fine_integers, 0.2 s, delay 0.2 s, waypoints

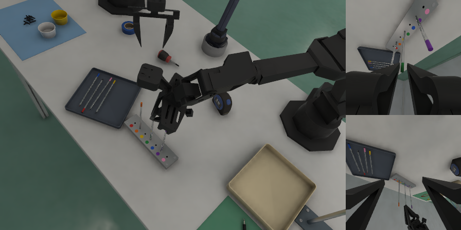R 311 -78 167, 40 36 -84, -68 74 0, 66. L 501 95 158, 21 -45 -87, 89 45 -1, 13. Camera 785 295 713, -48 -25 -84, -63 77 14
31133,-7788,16706,-9439,24206,2755,6587,50139,9477,15834,14009,22861,-3867,1274

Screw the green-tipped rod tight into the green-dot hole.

31110,-7814,16592,-9476,24231,2714,6583,50007,9679,14873,5579,25884,-1803,1280
